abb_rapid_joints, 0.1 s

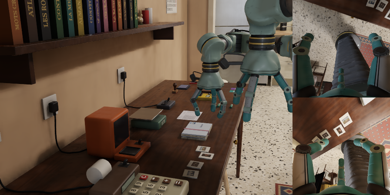R joints 81 83 -77 123 -126 113 21, 357 -413 177, 0 1 -100, -95 32 1, 73, tips 0 -45 147, 39 23 147, -39 23 147. L joints 121 -2 -107 86 -85 92 -37, 444 -85 292, 0 0 -100, 0 -100 0, 142, tips 0 82 147, 71 -41 147, -71 -41 147. Torso joints 336. Camera 1015 513 536, -39 -89 -26, -91 41 -3
T_ROB_R: MoveAbsJ [80.5,83.1,-77.3,122.6,-125.5,112.9,21.1], vmax, fine, tool0;
T_ROB_R: g_MoveTo 73.3;
T_ROB_R: Set_thumb [0.0,-44.7,146.7];
T_ROB_R: Set_index [38.5,22.5,146.7];
T_ROB_R: Set_middle [-38.5,22.5,146.7];
T_ROB_L: MoveAbsJ [120.5,-2.4,-106.7,85.8,-85.1,91.8,-37.5], vmax, fine, tool0;
T_ROB_L: g_MoveTo 142.1;
T_ROB_L: Set_thumb [0.0,82.0,146.6];
T_ROB_L: Set_index [71.1,-41.1,146.5];
T_ROB_L: Set_middle [-71.1,-41.1,146.5];
Set_torso [336.3];

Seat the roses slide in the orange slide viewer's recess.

T_ROB_R: MoveAbsJ [81.0,82.3,-77.7,123.0,-126.8,113.6,20.4], vmax, fine, tool0;
T_ROB_R: g_MoveTo 73.5;
T_ROB_R: Set_index [38.5,22.8,146.9];
T_ROB_R: Set_middle [-38.5,22.8,146.9];
